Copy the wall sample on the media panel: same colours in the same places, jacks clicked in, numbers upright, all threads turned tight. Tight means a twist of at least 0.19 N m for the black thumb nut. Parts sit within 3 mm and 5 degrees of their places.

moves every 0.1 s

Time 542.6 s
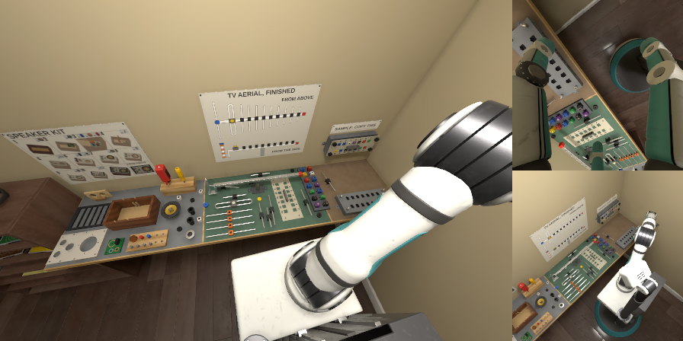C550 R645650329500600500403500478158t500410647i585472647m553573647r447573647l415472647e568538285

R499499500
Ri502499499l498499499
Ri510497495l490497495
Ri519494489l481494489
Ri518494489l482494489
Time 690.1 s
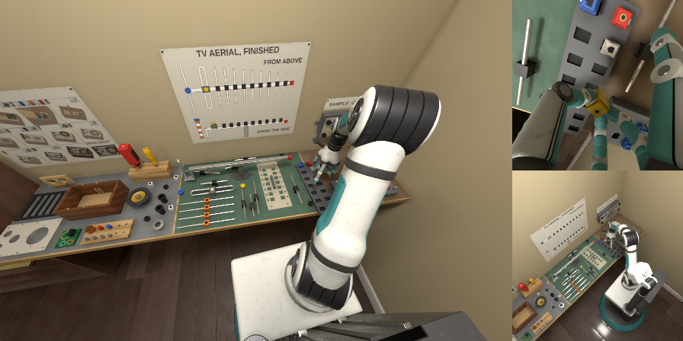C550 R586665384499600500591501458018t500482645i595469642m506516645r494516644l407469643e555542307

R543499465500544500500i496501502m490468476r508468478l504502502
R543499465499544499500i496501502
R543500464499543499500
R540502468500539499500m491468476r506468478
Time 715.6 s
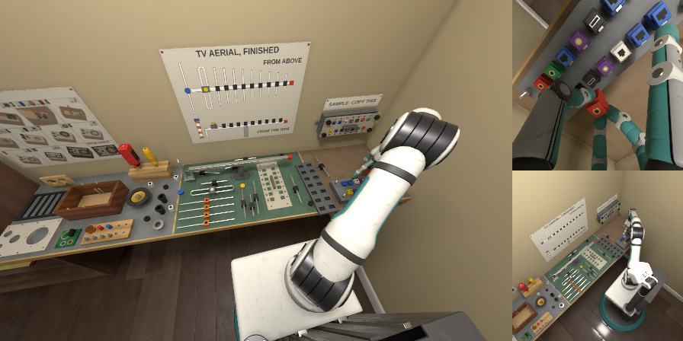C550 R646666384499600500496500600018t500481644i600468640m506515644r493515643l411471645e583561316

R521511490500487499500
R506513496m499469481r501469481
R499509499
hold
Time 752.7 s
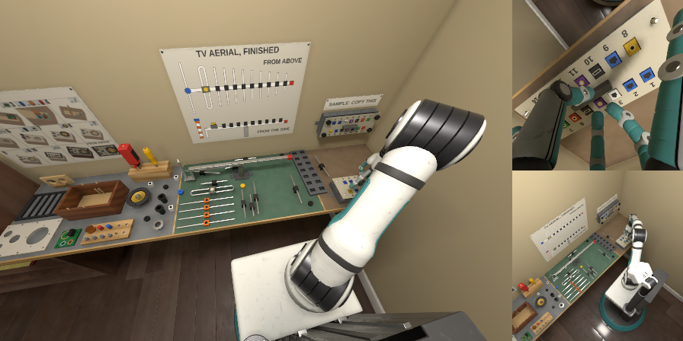C550 R633664371500600500484500599029t500477647i612463630m513518647r487518648l391465632e574548306

Rt500450504i479507514m532544503r468544503l518506512
Rt500443497i477508514m534547497r466547497l520506512
Rt500460493m525534493r475534493l514504506
Rm513518494
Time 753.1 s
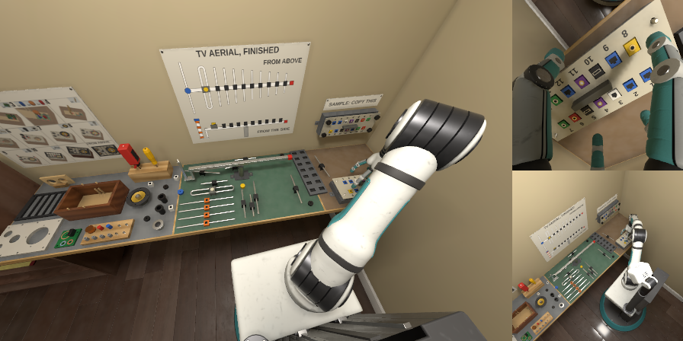C550 R633664371500600500484500599148t500417649i589471645m548566650r452566650l414472648e574548307

Rt500493497i496501502
hold
hold
R496500497500498500500t500506500i498501500m499499500r501499500l501500500
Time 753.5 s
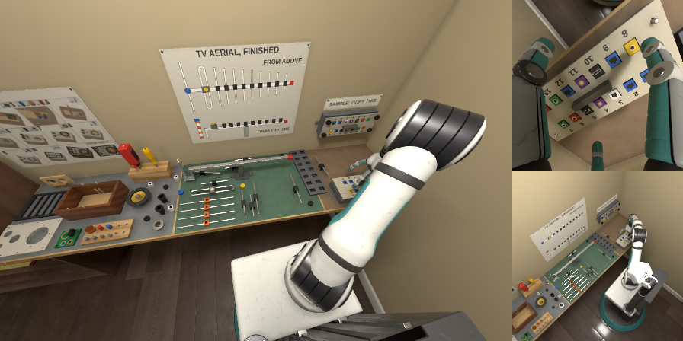C550 R633664371500600500484500599158t500410646i586472647m553572647r447572647l415472647e574548307

R492500496500496500500t500511500i495502500m497496500r503496500l505502500
R489500496500494500500t500512500i492503500m495493500r505494500l508503500
R488500496500493500500t500510500i491503500m494492500r506492500l510503500
R487501495500492500500t500507500i490503500m494491500r506492500l510503500
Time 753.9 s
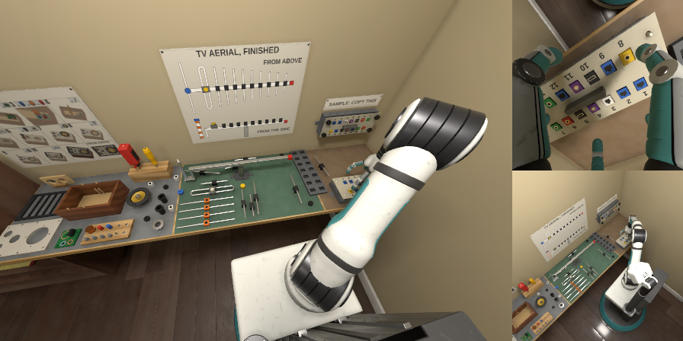C550 R629664370500600500476500597144t500423647i577475647m547566647r452566647l423475647e572547305

R486501495500492500500t500505500i490503500m494491500r506492500l510503500
R485501494500491500500t500504500i490503500m494491500r506492500l510503500
R484501493500490500500t500504500i490503500m494491500r506492500l511504500
R483501493500490500500t500505500i490503500m493491500r506492500l511504500
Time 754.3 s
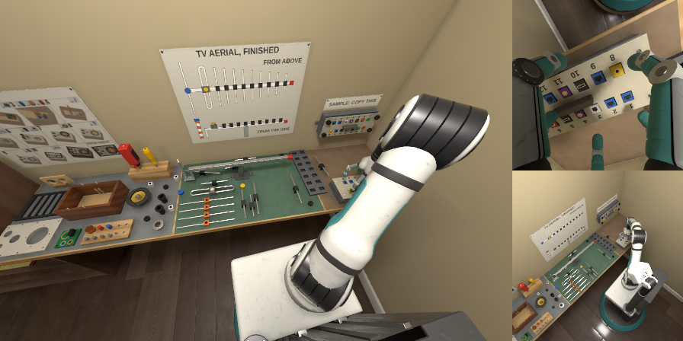C550 R623665368500600500463500593123t500429647i566479647m540555647r459556647l435479647e569544303

R482502493500490500500t500506500i490503500m493491500r506492500l511504500
R481502493500489500500t500507500i490503500m493491500r506491500l510503500
R481501493500489500500t500508500i490504500m493491500r506491500l511503500
R482501493500489500500t500508500i489504500m493491500r507491500l511503500
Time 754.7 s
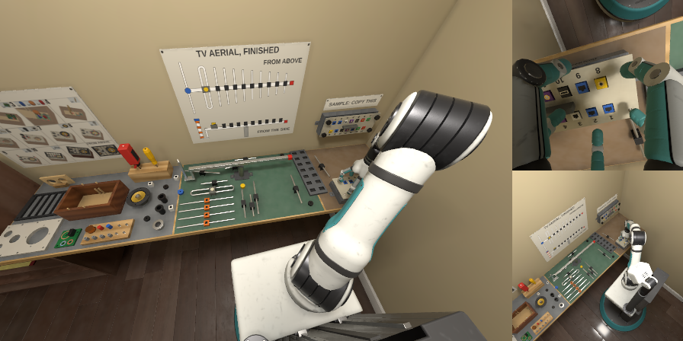C550 R615666365500600500449500586100t500437647i554482647m532544647r466546647l448483647e565542301

R482501493500489500500t500509500i489504500m493491500r507491500l511504500
R482502493500489501500t500508500i489504500m493490500r507491500l511504500
R482502493500489501500t500509500i489504500m493490500r507490500l512504500
R482502493500489500500t500510500i488504500m493490500r507490500l512504500
